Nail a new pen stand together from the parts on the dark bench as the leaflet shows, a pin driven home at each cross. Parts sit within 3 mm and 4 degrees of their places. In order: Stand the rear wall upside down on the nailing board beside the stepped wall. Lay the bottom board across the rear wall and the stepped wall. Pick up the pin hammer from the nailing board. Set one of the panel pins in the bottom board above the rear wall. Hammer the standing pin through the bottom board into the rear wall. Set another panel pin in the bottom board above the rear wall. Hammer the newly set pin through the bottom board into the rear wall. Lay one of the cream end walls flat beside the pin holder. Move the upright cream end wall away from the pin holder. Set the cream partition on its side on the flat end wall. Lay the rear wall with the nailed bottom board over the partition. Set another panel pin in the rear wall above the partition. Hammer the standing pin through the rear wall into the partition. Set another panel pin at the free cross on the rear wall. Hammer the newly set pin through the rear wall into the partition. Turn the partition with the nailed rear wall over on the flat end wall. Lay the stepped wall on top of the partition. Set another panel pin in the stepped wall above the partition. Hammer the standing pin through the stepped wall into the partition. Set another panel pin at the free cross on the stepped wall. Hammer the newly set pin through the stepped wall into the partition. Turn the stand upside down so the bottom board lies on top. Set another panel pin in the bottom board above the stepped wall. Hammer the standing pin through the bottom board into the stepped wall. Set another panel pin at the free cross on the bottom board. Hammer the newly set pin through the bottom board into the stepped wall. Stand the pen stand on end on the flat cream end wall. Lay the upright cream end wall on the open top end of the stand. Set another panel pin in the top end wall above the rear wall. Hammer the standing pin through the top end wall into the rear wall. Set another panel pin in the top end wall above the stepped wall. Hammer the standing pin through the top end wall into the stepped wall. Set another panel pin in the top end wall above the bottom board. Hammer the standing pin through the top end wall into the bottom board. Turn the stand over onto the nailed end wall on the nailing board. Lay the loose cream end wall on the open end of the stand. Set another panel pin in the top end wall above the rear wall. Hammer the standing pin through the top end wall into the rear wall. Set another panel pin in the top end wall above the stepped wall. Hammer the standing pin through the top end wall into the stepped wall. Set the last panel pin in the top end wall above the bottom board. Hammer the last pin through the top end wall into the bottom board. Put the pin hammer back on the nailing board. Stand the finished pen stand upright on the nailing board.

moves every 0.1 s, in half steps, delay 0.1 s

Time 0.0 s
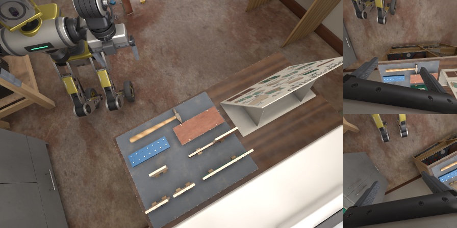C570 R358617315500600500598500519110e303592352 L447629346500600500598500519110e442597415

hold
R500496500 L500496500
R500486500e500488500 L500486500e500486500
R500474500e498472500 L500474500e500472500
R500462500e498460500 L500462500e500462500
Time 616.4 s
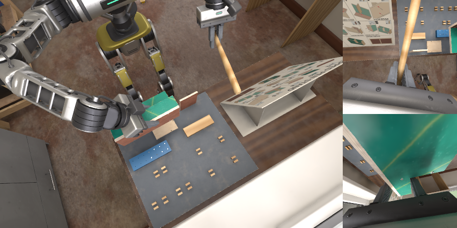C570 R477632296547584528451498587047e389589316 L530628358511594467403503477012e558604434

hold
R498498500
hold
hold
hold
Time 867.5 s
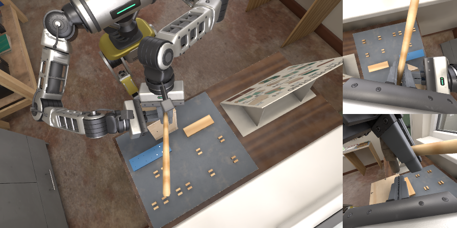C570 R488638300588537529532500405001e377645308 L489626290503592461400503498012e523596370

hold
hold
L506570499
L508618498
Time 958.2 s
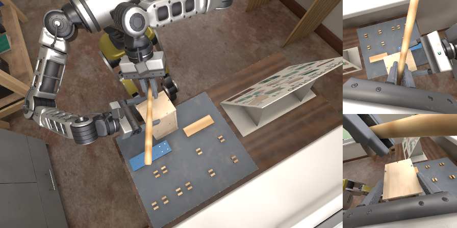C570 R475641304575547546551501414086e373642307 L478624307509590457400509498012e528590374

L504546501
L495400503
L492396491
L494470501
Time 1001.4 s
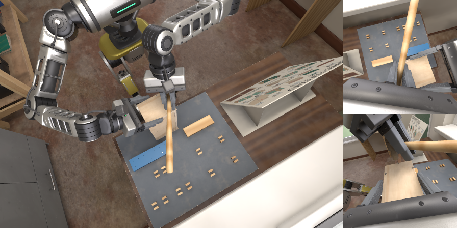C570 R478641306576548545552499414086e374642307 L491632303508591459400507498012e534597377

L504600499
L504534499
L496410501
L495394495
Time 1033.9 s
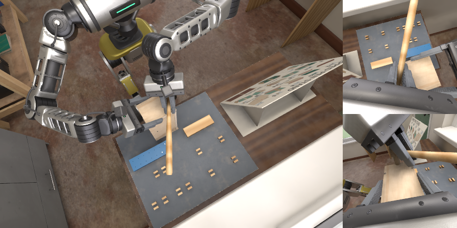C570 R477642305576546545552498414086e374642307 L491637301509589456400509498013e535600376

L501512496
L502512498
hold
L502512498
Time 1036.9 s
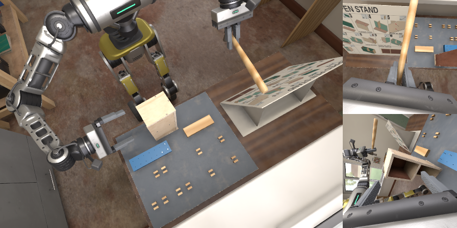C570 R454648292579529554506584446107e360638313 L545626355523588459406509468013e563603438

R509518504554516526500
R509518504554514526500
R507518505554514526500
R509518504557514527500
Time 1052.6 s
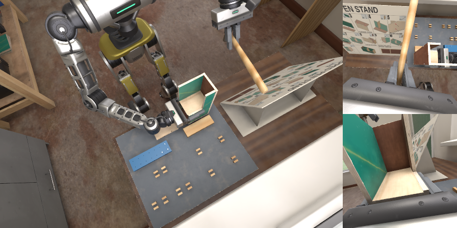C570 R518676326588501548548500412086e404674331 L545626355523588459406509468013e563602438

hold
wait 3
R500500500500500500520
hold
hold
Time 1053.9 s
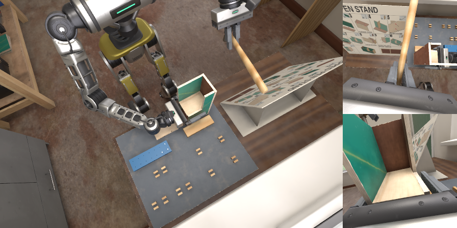C570 R518676326588500548548500412106e405674331 L545626355523588459406509468013e563602438

R452498475
R438498468
R434500464
R436500464
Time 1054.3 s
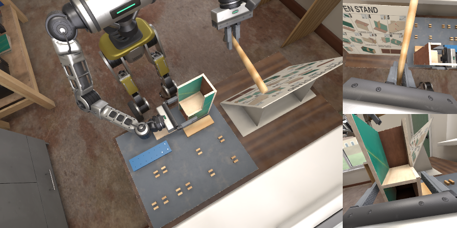C570 R507675320588501548548500412106e397674330 L545626355523588459406509468013e563602438

R445500470
R459498478
R475498487
hold
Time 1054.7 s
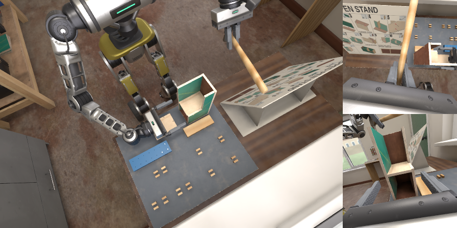C570 R496675315588501548548500412106e389673329 L545626355523588459406509468013e563602438

R498500500
hold
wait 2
R479508488493500514500
R454516477483500528500
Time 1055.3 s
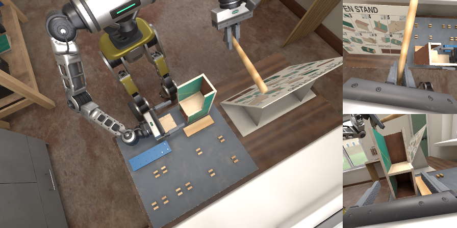C570 R496675314588500548548500412106e388672329 L545626355523588459406509468013e563602438

R431520463476502542500
R418528457473500550500
R416538456472500553500
R423548461473500550496
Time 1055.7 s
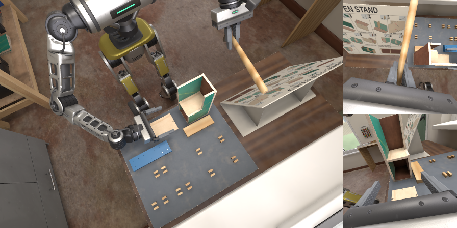C570 R483680307583532545548500412106e376662321 L545626355523588459406509468013e563602437

R452550475482500532500
R482546491493500514500
R498530500
hold
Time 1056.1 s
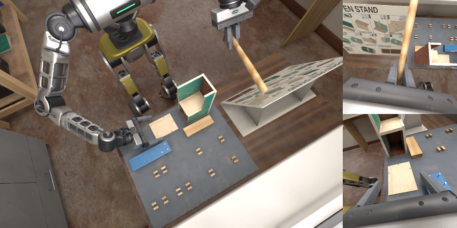C570 R472690302572557539547500412102e370655317 L545626355523588459406509468013e563602438

hold
R500500500
R502502502
R518514511
R533524520
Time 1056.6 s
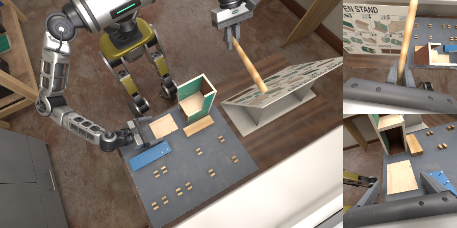C570 R472692302572557539547500412102e371656317 L545626355523588459406509468013e563602438

R539528521
R532526518
R520516510
hold
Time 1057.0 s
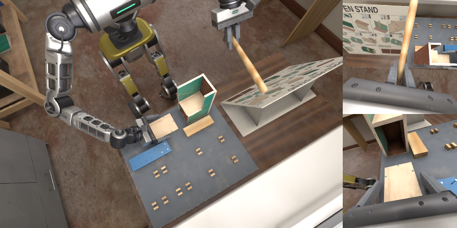C570 R480697306572557539548500412102e376660318 L545626355523588459406509468013e563602438

hold
R498498500500500500460
R498500500500500500460
R500500500500500500460
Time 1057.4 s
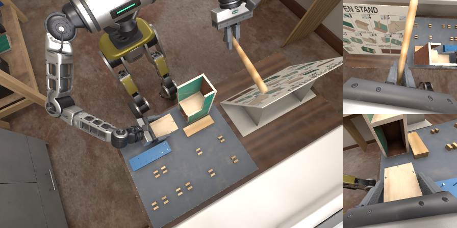C570 R480697307572557539547500412086e377660318 L545626355523588459406509468013e563602437

R500500500500500500490
R500500500500500500490
R500500500500500500490
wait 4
R496478499
R493452495
R491422494
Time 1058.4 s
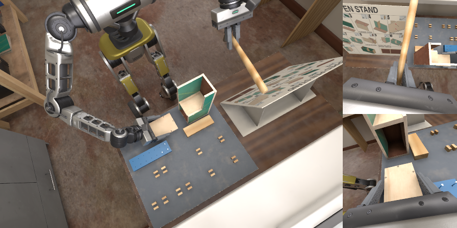C570 R480694306572557539547500412086e376660318 L545626355523588459406509468013e563602438

R493404495
R498392498
R502392502
R502392502
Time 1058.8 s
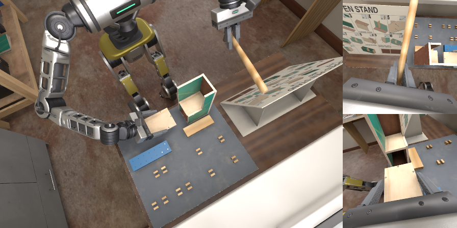C570 R479674306572557539547500412086e373653314 L545626355523588459406509468013e563602438

R504390501
R505390503
R507392505
R521396512
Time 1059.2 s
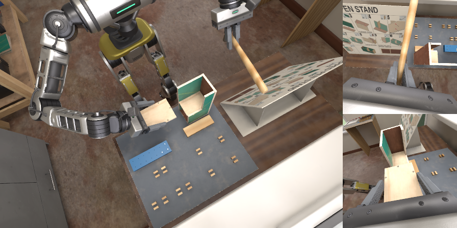C570 R479650306572557539547500412086e375645308 L545626355523588459406509468013e563602437

R541408520
R566438534
R584464544
R595480548502500498500
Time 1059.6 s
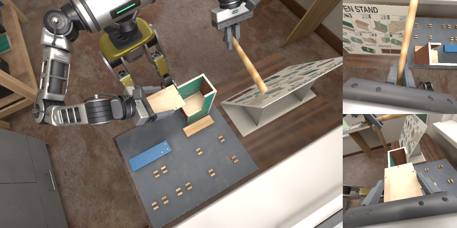C570 R490634312572557539548500412086e387638303 L545626355523588459406509468013e563602437

R595484548
R592494549
R582506545500500498500
R555524528
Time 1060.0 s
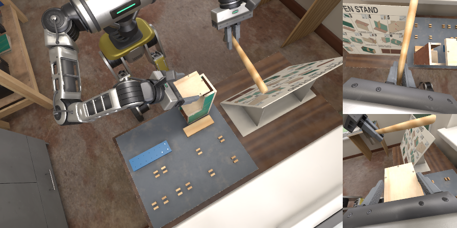C570 R510632322572557540548501412086e406636301 L545626355523588459406509468013e563602437

R522534510
R504526501
hold
hold
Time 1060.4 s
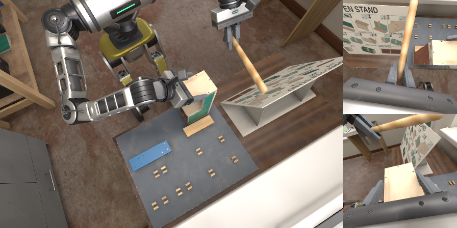C570 R515637325573556540548500412086e411639303 L545626355523588459406509468013e563602437

hold
R500508500
R500516500500498498500
R500518500
R500512500
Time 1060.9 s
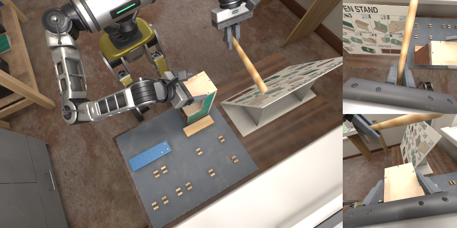C570 R515638325573556540549500413086e411640303 L545626355523588459406509468013e563602438

hold
hold
R500502500
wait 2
R500500500
R500498500
R500498502
R500498502500498500500
R500500502
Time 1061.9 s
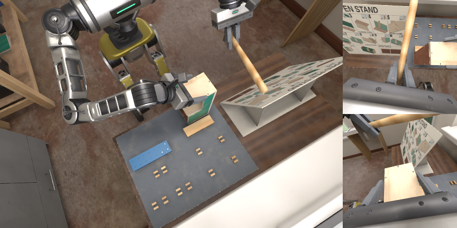C570 R515640325573556540549500413086e410641304 L545626355523588459406509468013e563602438

R502502500
R500504500
R500502500
hold
hold
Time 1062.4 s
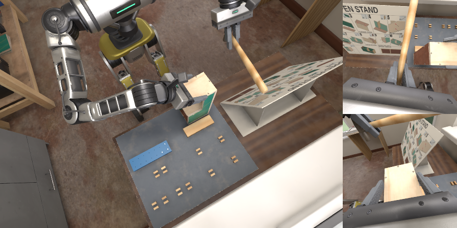C570 R515640325572556541550500413086e411641304 L545626355523588459406509468013e563602438

R500502500500500500516
hold
hold
hold
L490498490
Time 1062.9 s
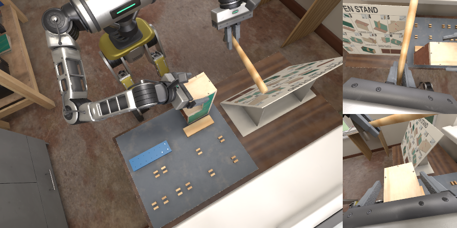C570 R515640325572556541550500413102e411641304 L545626355523588459406509468013e563602437

R500500500 L474498473501502504500
L453496450499502506500
L435496432498504509500
R491494496 L423496420496504511500
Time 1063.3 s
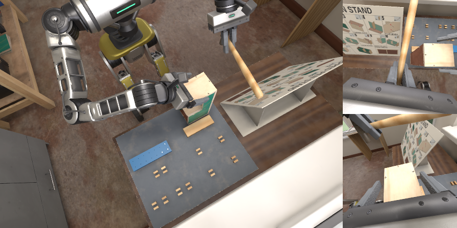C570 R515640325572556541550500413102e411641304 L539626349520589459405507468013e563601430

R475482487 L419496414497506513500
R458470476502502498460 L417496415497506513500
R442464467503506495460 L417496415494504511500
R429462461504510491460 L417496415494504511500
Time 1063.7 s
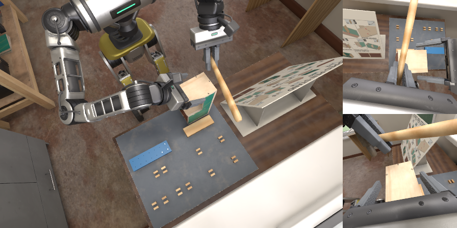C570 R511637322573555541549500413094e407640303 L523625331511590457404498472013e558599409

R419462455505516485466 L419494414496506511500e453488420
R415464454507520482500 L419494414496506511500
R413464452507522482500 L419492414494504511500
R413464452507520482500 L420494416495504513500
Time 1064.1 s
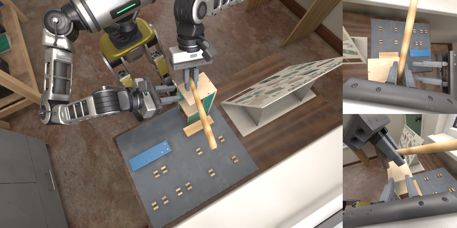C570 R494629313582546534539499408029e388640303 L505624313502589454404489475013e548597391

R415466454507520482500 L422494418497504513500
R429472461507516484500 L432496428496504511500
R447478470504512489500 L450496447495504507500
R470486482503508493500 L471496469
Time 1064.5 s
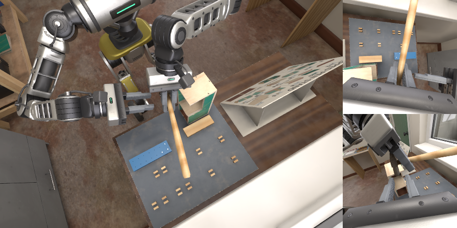C570 R476622303591534523525499403029e367639309 L489624296493588453404481478013e534597377

R489494494 L489496486
hold
hold
hold
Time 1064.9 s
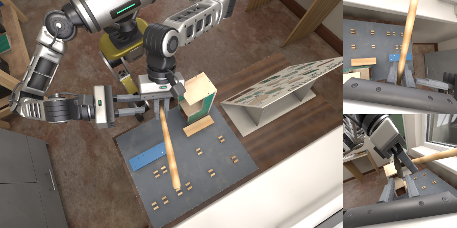C570 R472620301593531520521500402029e362638311 L485623291491587451404479480013e530597374

R515506501
R529512504500500498500
R540516508
R540516508
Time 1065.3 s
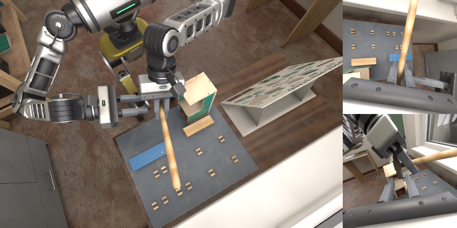C570 R475621301593530520521500402029e365640310 L485623292491587451404479480013e531597374

R536514507
R528510507
R515504505
hold
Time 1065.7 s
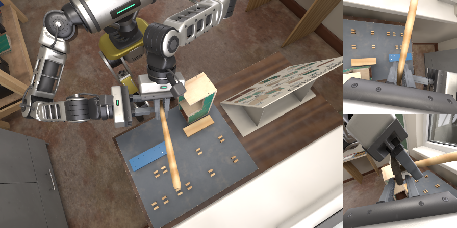C570 R483624303593530520521499402029e371642309 L485623292491587451404479480013e531597374

hold
R500500500500500500471
hold
hold
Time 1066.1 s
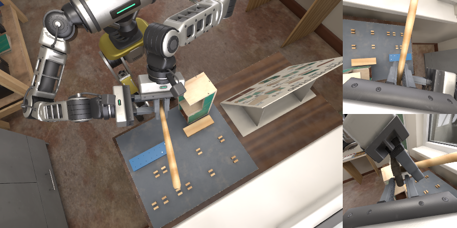C570 R484624303593530520521499402018e371642309 L485623291491587451404479480013e531597374

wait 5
L500500502500500502510
hold
L500500500500500500500
hold
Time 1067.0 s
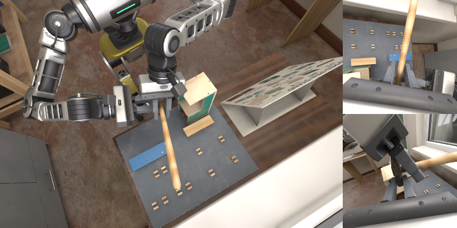C570 R484625303593530520521500402017e371642309 L485623292490587451405478479023e531597374

hold
hold
L501494504
L502484510
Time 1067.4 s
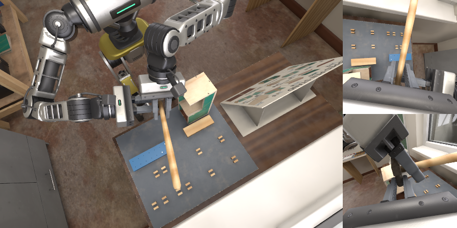C570 R484624303593530520521500402017e371642309 L485623292491587451405478480023e531597374

L502482510
hold
hold
L500500500
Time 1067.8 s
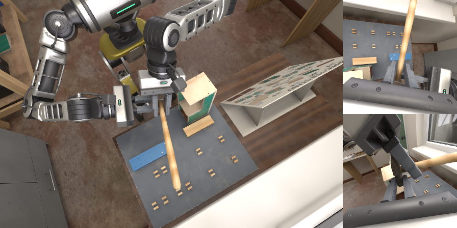C570 R484624303593530520521500402017e371642309 L485621293491587451405478480023e531596375

hold
L498502502505502503500
L497506505510504510500
L495510505515504513500
L493516506515504513500
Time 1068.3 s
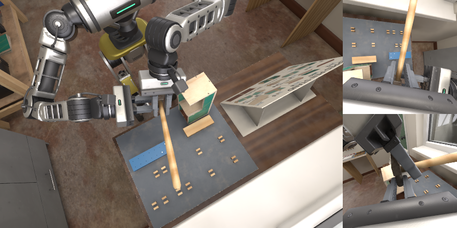C570 R484624303593530520521500402017e371642308 L485621293487588455405476480023e531597374

L492518502510504510500
L495518497505502505500
L497514496
L498506498
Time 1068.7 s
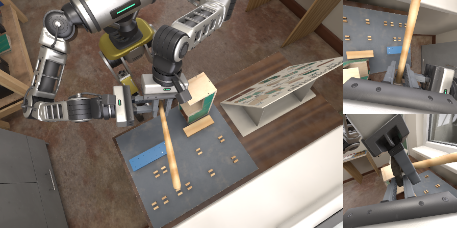C570 R484624303593530520521500402017e371642308 L484625294480590462406471480023e530599373

hold
L500502500500500500477
hold
hold
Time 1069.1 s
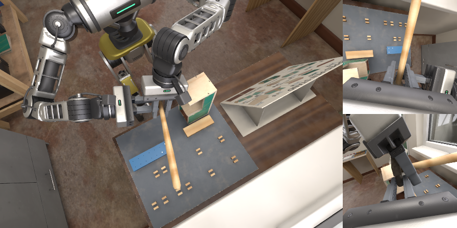C570 R484625303593530520521500402017e371642309 L484625294479590462407470480015e530600373

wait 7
R500496500500500498510
R500496500500500498505
hold
hold
hold
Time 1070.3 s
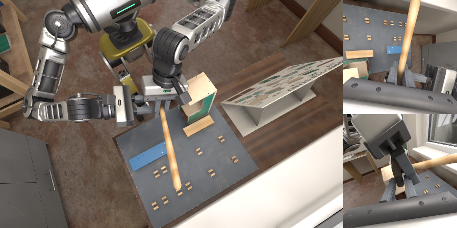C570 R484624303593530520521499402022e371642308 L484626294480590463407471480012e530600373

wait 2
R500502502
hold
R498502502
R487498498
R466490495
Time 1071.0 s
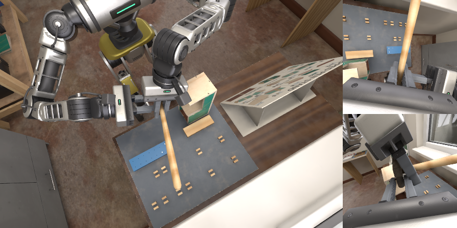C570 R483624303593530520521499402022e371642309 L484626294480590462407471480012e530600373

R448492476500502502490 L508496509499502496500
R443502448499504506500 L521496524500504492500
R452520422500508510500 L544496546502506489500
R466534405498512513500 L562496565503510485500
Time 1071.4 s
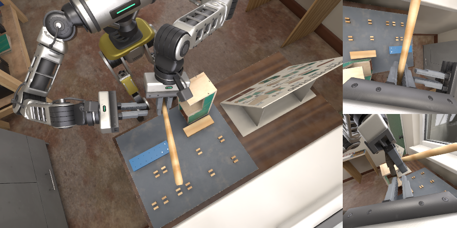C570 R473624296593532518519500402012e364640311 L487625297482591463405474482012e532599374

R476552403498514513500 L574492575504512481500
R482568412498512513500 L577492580504514481500
R489586435498510511500 L576492581504514481500
R499600465 L575492579504514481500
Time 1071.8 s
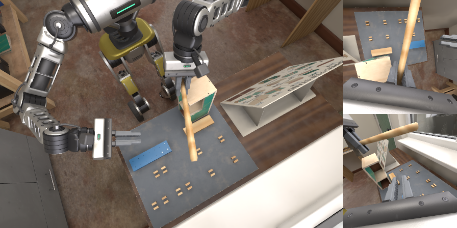C570 R468636276591541509510500401012e364640311 L502624313491593466401487490012e544598385

R506610491 L565492568505512483500
R509612502 L547494552503508487500
R509612504 L529496531502504491500
R509614504 L513498514
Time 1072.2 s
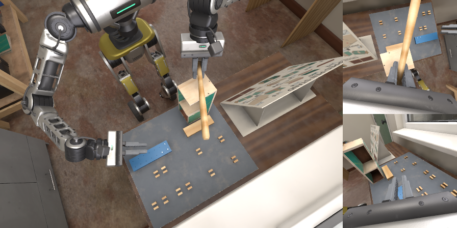C570 R469659274590542508509500400012e365647314 L514623326499595468400498497012e553598398

R509612504
R509608504
R507592505
R505570503
